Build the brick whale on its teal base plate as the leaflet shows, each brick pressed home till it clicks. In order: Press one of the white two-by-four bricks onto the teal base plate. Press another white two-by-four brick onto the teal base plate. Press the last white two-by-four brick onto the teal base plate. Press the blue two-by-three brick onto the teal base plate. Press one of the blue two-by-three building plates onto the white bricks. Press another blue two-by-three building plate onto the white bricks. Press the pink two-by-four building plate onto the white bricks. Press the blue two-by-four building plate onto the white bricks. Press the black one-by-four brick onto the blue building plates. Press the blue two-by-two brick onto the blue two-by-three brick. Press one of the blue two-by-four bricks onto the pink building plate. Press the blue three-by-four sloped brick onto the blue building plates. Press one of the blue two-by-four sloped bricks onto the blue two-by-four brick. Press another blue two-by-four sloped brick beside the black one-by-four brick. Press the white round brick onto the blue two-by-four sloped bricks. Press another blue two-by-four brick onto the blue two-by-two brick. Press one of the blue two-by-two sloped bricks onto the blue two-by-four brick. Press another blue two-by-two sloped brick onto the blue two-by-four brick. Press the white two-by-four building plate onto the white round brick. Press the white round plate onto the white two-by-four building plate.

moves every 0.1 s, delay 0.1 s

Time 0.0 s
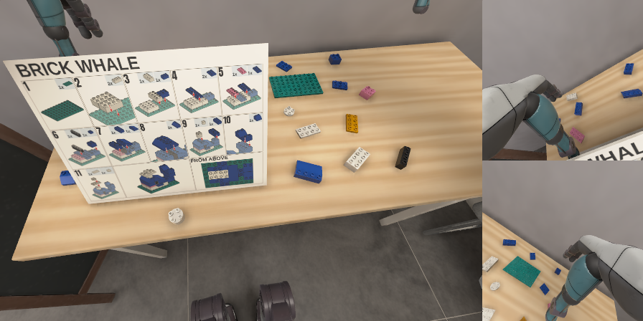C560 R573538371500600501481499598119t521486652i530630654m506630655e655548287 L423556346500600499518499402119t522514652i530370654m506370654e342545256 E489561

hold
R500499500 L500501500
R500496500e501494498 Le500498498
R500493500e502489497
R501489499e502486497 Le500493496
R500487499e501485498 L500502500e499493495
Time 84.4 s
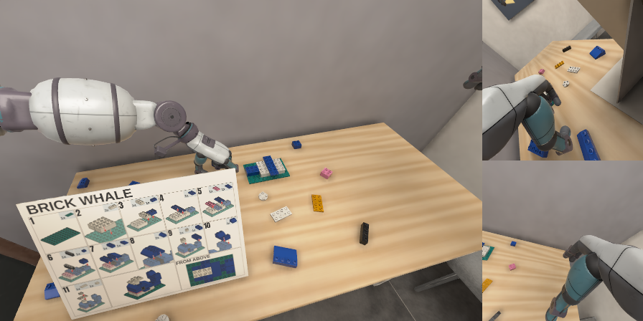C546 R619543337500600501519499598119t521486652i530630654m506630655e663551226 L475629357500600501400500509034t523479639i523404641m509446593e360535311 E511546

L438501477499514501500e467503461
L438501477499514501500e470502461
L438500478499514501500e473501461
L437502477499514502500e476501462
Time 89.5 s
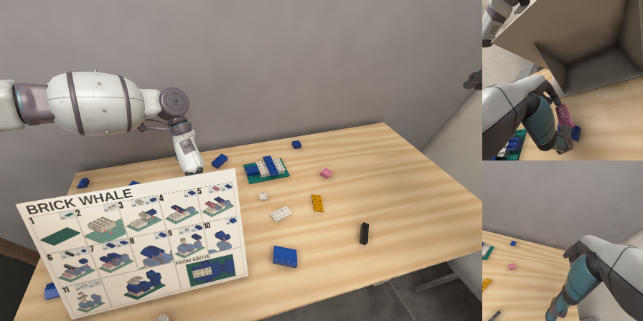C546 R619543337500600501519499598119t521486652i530630654m506630655e663551227 L463629352499600500447500585032t524478638i523406641m509445583e365538315 E511546

L560499522501508500500e555504536
L560500522501508499500t500485496i502514496m500499499e558505533
L559500523500507499500e561505530
L560499523501507500500t500484496i502516495m500500498e563505526
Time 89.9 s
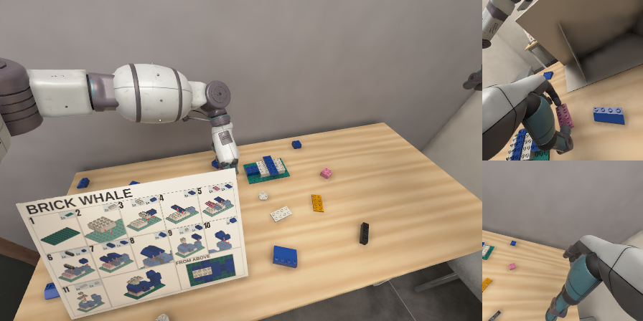C546 R619543337500600501519499598119t521486652i530630654m506630655e663551227 L486629360499600500456500590032t524478638i524406640m509445583e389540331 E511546

L559500522501508500500e565506522
L558500522501508500500t501483496i503517495e567506518
L554501520501507500500e564506513
L549501518501506500500t501481495i503518494m500499499e559506508
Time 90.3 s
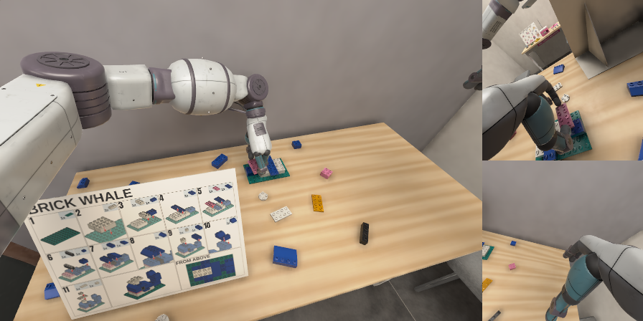C546 R619543337500600501519499598119t521486652i530630654m506630655e663551227 L514628371499600499468500595032t524478639i524406641m509445581e418542341 E511546

L541500516501505500500e551504504
L534500513501504500500e544504502
L526505510501503499500e534506500
L520509508501502499500
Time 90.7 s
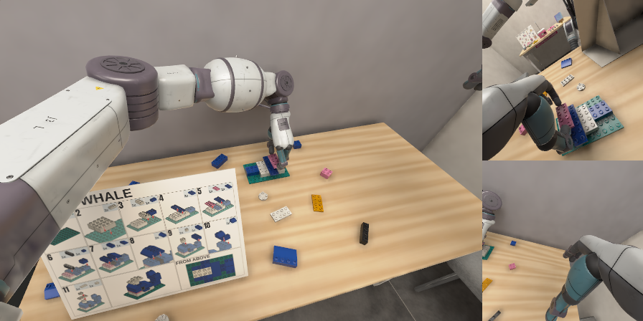C546 R619543337500600501519499598119t521486652i530630654m506630655e663551227 L530628377499600499474500597033t524478639i524406641m509444580e442545343 E511546

L512510506501502500500
L506510503
L502507501
L500503500501500500500
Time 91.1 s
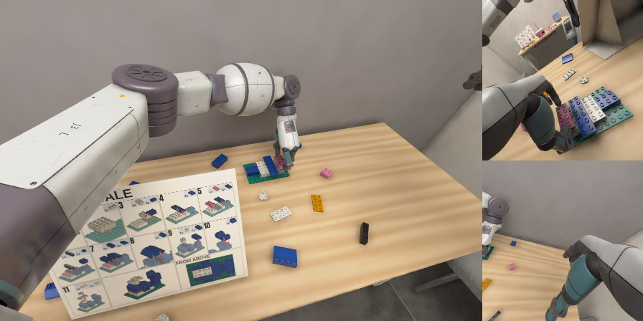C546 R619543337500600501519499598119t521486652i530630654m506630655e663551226 L536633380499600500477500597033t524478639i524406641m509444580e451548342 E511546

hold
hold
L500501500
hold
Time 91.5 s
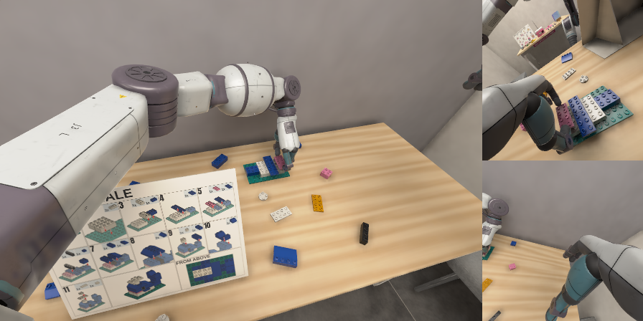C546 R619543337500600501519499598119t521486652i530630654m506630655e663551226 L536633380500600500477499597033t524478639i524406641m509444580e451549342 E511546

hold
hold
hold
L499500502499500504500
L498501503498500507500
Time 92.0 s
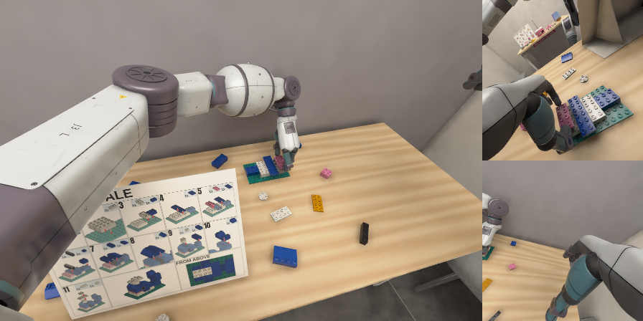C546 R619543337500600501519499598119t521486652i530630654m506630655e663551226 L536633380499600500477499597033t524478639i524406641m509444580e451549342 E511546

L499502503498500507500
L499503502498500506500
L499503501499500504500
L499503501
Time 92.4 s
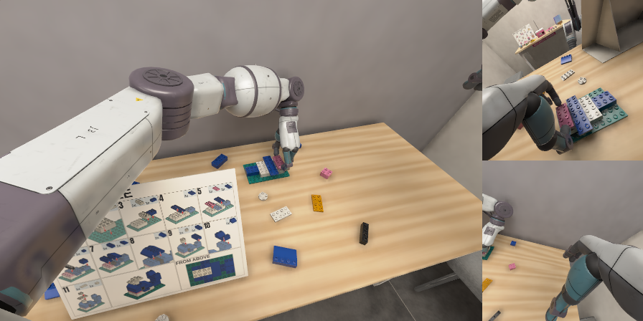C546 R619543337500600501519499598119t521486652i530630654m506630655e663551226 L535634381489599497477500597033t524478639i524406641m509444580e458550341 E511546

L499504501500500501500
L500505500
L500504500
L500502500
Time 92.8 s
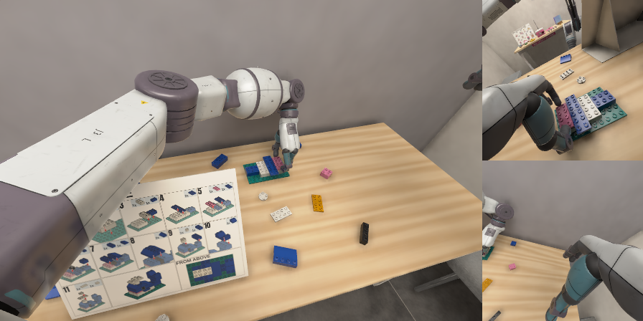C546 R619543337500600501519499598119t521486652i530630654m506630655e663551226 L535636381488599497477500597033t524478639i524406640m509444580e461551341 E511546

hold
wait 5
L500506500
L500511500
L500513500e503504499
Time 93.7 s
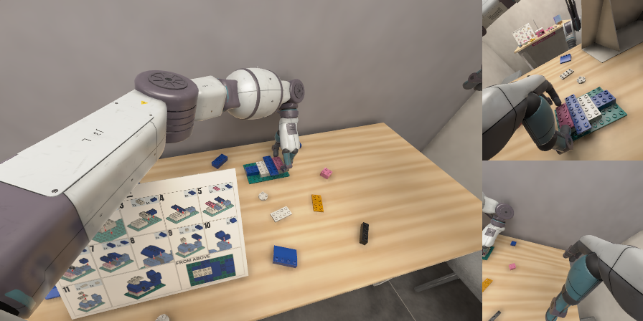C546 R619543337500600501519499598119t521486652i530630654m506630655e663551227 L535636381488599497477500597033t524478638i524406640m509444580e461551341 E511546

L499514500
L499514501
hold
L500509501
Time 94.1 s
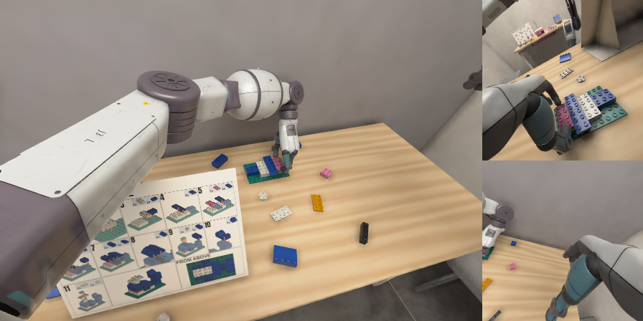C546 R619543337500600501519499598119t521486652i530630654m506630655e664551227 L535637382488599497477500597033t524479638i524406639m509444580e462552342 E511546

L500507500
L500506500
hold
hold
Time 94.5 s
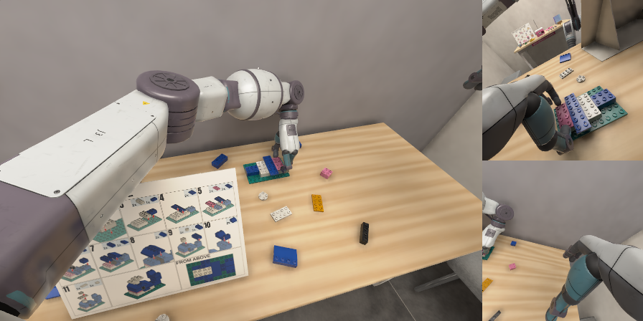C546 R619543337500600501519499598119t521486652i530630654m506630655e663551227 L535637381488599497477500597033t524479638i524406639m509444580e461551341 E511546

L500503501
L500500501t500485497i501514497m500500499
Lt500495499i500505499
L500500500t500501500i500500501m500500501
Lt499501501i500499501m500500501
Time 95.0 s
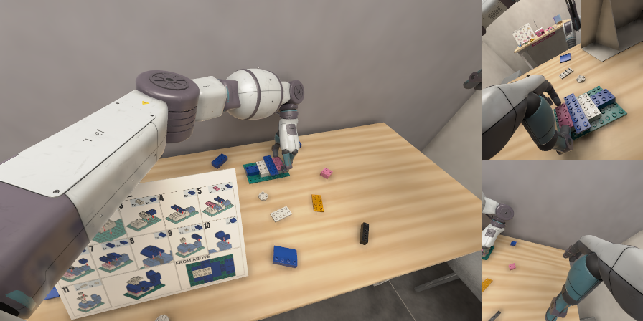C546 R619543337500600501519499598119t521486652i530630654m506630655e663551226 L535637381488599497477500597033t524478638i524405639m509444579e461551341 E511546

Lt498502502i500499502
Lt500502503i500498503
Lt498502504i499498505
Li499498504
Lt499500502
Lt500500501i500500501
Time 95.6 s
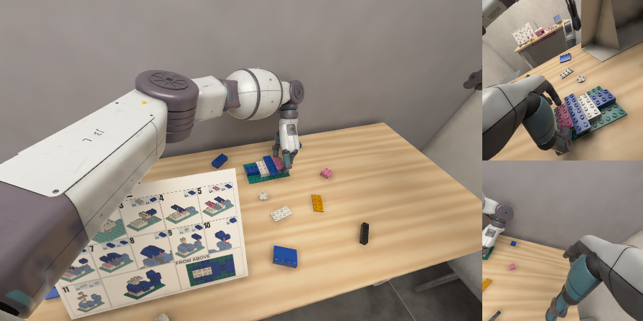C546 R619543337500600501519499598119t521486652i530630654m506630655e663551227 L535637381488599497477500597039t522482643i523402645m509444580e461551341 E511546

L500499500t500501502
L500493500t501501501
L498486500500499500500t500498499i499502500m500501513
L490481499500495500500t501492498i500507499m500502510e478485504
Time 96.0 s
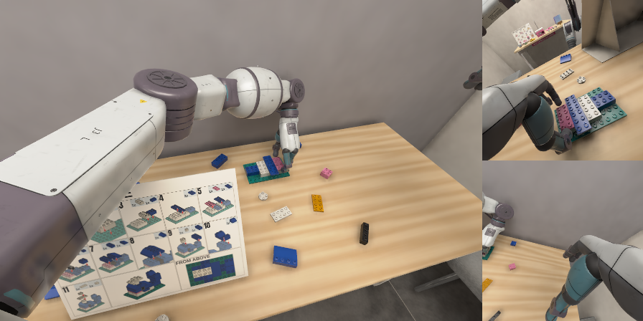C546 R619543337500600501519499598119t521486652i530630654m506630655e663551226 L535634381488599497477500597039t522483645i523402646m509444580e460550341 E511546

L480481496500490499500t501487497i501512498m500501504e461484506
L464488493500483499500t501500496i501500495m500500504e437488504
L452496491500478499500t500502500i500498500m500500502e421489499
L443501489500474498500t499507500i499493499m500500504e411488493
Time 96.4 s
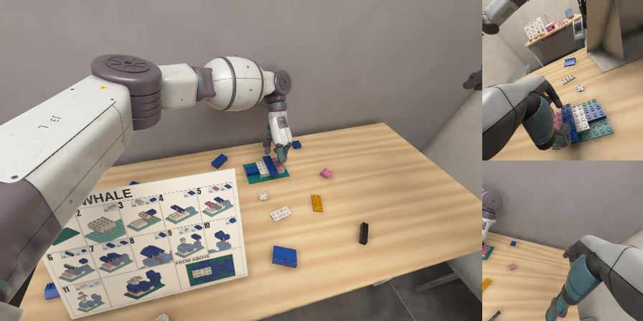C546 R619543337500600501519499598119t521486652i530630654m506630655e663551226 L524629379489599496459499591028t523475641i524409642m509446591e443545343 E511546

L441500488499472497500t500501500i500499499e411488487
L439499487499471498500t501502498i500497499e410490478
L439500487500471498500i500499498e413493471
L437499487500470498500e414492463
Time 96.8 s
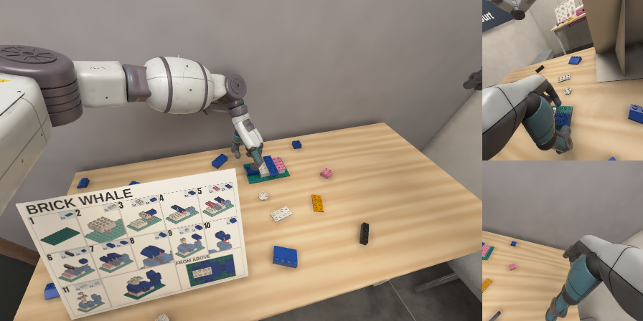C546 R619543337500600501519499598119t521486652i530630654m506630655e663551226 L499628373493600494426499567034t524479640i523404642m509446593e406539338 E511546

L434501486500469498500t499500499e417492456
L434501486501469499500e422492450
L435500486501469499500e429492446
L436500486500470499500e435494442
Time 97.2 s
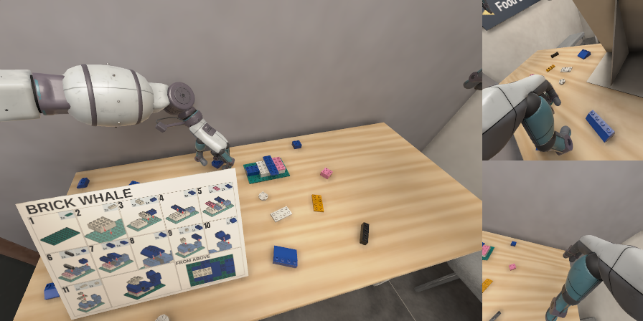C546 R619543337500600501519499598119t521486652i530630654m506630655e664551226 L472629368498600493404500527034t523480639i523404641m509446593e371535320 E511546

Re500498500 L435500486501470499500e441496438
L435500486501470500500e447498435
L436499486501470500500e453498433
L436501485501470500500e459504431
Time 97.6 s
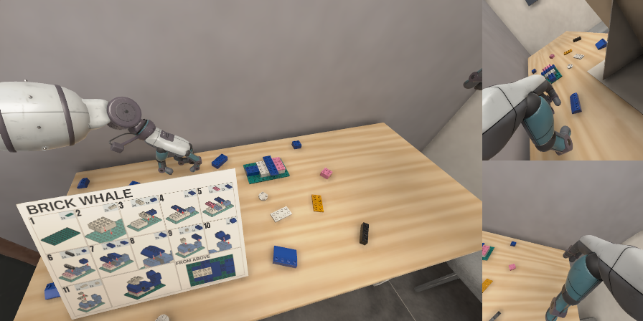C546 R619543337500600501519499598119t521486652i530630654m506630655e663550226 L447629363501600494401500487034t523480639i523404641m509446593e345533293 E511546

L436500485501470500500e463507427
L436500484501470501500
L437500484501470501500
L437501484501469501500
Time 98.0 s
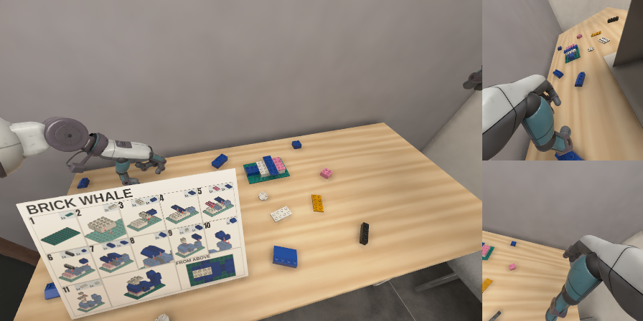C546 R619543337500600501519499598119t521486652i530630654m506630655e664550226 L417629356503600497420501440034t523480639i523404641m509446593e329536263 E511546

L437501484501469501500e488513433
L440500483500471502500e492514437
L444500483500473502500
L450500485500476502500
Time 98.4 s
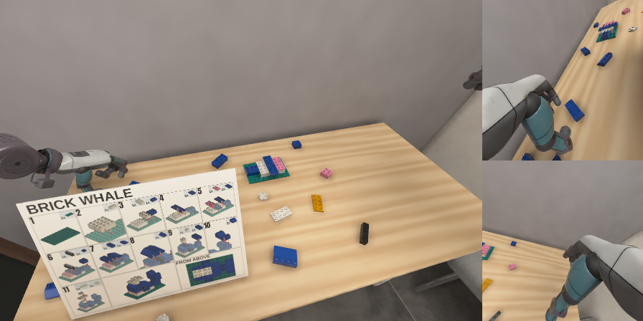C546 R619543337500600501519499598119t521486652i530630654m506630655e663551226 L390629349503600499454501411034t523480639i523404641m509446593e324542234 E511546

L457502486500479502500
L466506490500483502500e501507473
L473512492500487501500e502508483
L481515495500491501500
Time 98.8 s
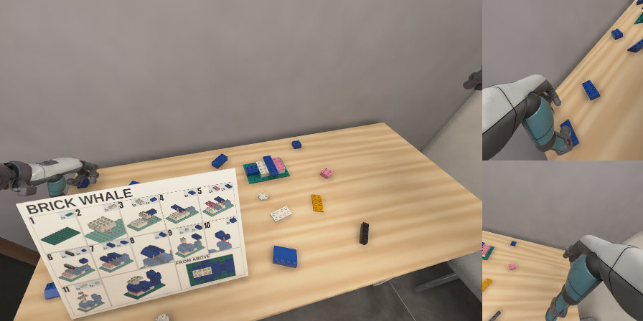C546 R619543337500600501519499598119t521486652i530630654m506630655e663550226 L374630344501600500479501402034t523480639i523404641m509446593e323545217 E511546

L488515496500494501500
L494510498500497501500
hold
hold
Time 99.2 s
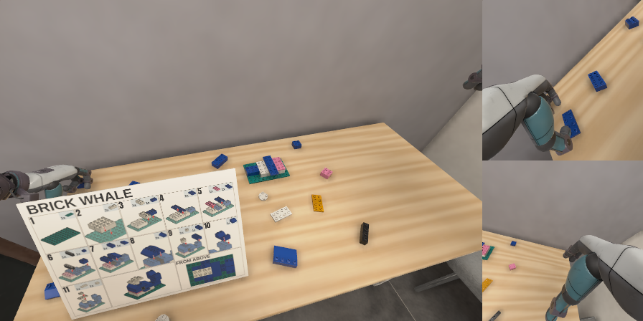C546 R619543337500600501519499598119t521486652i530630654m506630655e663550226 L369636342501600501489501401034t523480639i523404641m509446593e324546214 E511546

hold
hold
L500505499
L500510497
L501513496499500501500
